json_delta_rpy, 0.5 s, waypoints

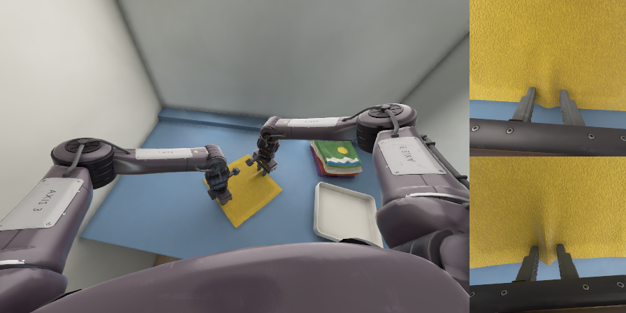R 505 -209 15, 0 0 -100, 90 45 0, 27. L 397 6 16, 0 0 -100, -90 -45 0, 35. Base. Camera 127 -12 688, 59 -9 -80, -16 -99 0

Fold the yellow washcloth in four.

{"right": {"position": {"x": -0.3, "y": -0.5, "z": -3.7}, "rotation": {"roll": 0.0, "pitch": 0.1, "yaw": 0.0}, "grip": 0.19}, "left": {"position": {"x": 0.2, "y": 0.5, "z": -2.7}, "rotation": {"roll": 0.1, "pitch": 0.1, "yaw": 0.0}, "grip": 0.26}}
